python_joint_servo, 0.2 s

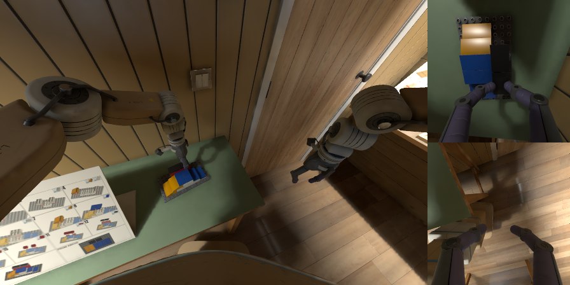R joints 109 49 -120 118 -71 3 -113, 338 -325 152, 0 0 -100, 0 -100 0, 42, tips 0 -30 146, 0 29 146. L joints 93 2 -120 63 -63 15 4, 458 134 84, 0 0 -100, 87 50 0, 14, tips 0 18 146, 0 -13 146. Torso joints 556. Base. Head 0 48. Camera 98 -2 624, 67 0 -75, 0 -100 0
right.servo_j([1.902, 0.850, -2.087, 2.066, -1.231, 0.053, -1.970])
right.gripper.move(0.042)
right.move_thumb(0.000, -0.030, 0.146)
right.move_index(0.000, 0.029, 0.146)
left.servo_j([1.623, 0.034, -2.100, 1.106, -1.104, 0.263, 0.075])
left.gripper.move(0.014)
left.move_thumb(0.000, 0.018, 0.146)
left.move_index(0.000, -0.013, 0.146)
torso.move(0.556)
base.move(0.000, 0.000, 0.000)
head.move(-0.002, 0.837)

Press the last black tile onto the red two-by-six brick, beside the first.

left.servo_j([1.625, 0.035, -2.098, 1.112, -1.105, 0.260, 0.077])
left.gripper.move(0.049)
left.move_thumb(0.000, 0.041, 0.147)
left.move_index(0.000, -0.041, 0.147)
head.move(-0.002, 0.839)
